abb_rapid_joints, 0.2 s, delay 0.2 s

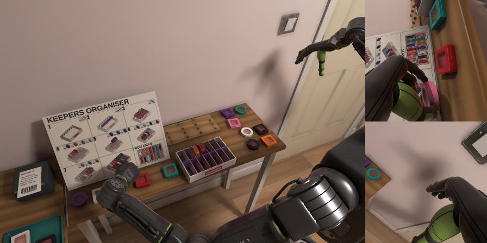R joints 72 65 -33 114 -107 102 -144, 450 -332 1078, 0 0 -100, 100 0 0, 96, tips 15 -12 123, 21 106 124, 4 106 125, -13 107 122, -28 104 102. L joints 24 49 12 67 84 -76 -111, 534 523 834, 61 15 -77, -29 95 -5, 30, tips 15 -15 124, 15 -76 125, 7 -44 63, -10 -41 57, -22 -41 51. Torso joints 354. Base. Camera -24 613 1621, 61 -39 -69, -54 -84 -1
T_ROB_R: MoveAbsJ [71.8,64.6,-32.8,113.7,-107.4,102.3,-143.9], vmax, fine, tool0;
T_ROB_R: g_MoveTo 96.0;
T_ROB_R: Set_thumb [14.9,-11.9,123.1];
T_ROB_R: Set_index [21.1,105.6,124.2];
T_ROB_R: Set_middle [3.9,106.2,125.3];
T_ROB_R: Set_ring [-12.6,106.7,121.6];
T_ROB_R: Set_little [-28.2,104.3,102.2];
T_ROB_L: MoveAbsJ [23.7,49.1,11.5,66.9,84.1,-75.9,-110.9], vmax, fine, tool0;
T_ROB_L: g_MoveTo 30.0;
T_ROB_L: Set_thumb [15.3,-15.1,124.3];
T_ROB_L: Set_index [15.0,-76.4,125.5];
T_ROB_L: Set_middle [6.5,-43.9,63.0];
T_ROB_L: Set_ring [-9.7,-40.9,56.9];
T_ROB_L: Set_little [-21.6,-40.9,51.3];
Set_torso [353.9];
Set_base [0.0,0.0,0.0];

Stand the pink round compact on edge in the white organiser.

T_ROB_L: MoveAbsJ [24.4,48.4,9.0,74.4,81.2,-77.7,-85.3], vmax, fine, tool0;
T_ROB_L: g_MoveTo 15.1;
T_ROB_L: Set_thumb [16.1,-27.3,123.1];
T_ROB_L: Set_index [16.1,-63.7,123.6];
T_ROB_L: Set_middle [6.5,-44.7,62.6];
T_ROB_L: Set_ring [-10.2,-43.3,55.5];
T_ROB_L: Set_little [-21.5,-41.6,50.7];
Set_base [0.0,-0.1,0.0];
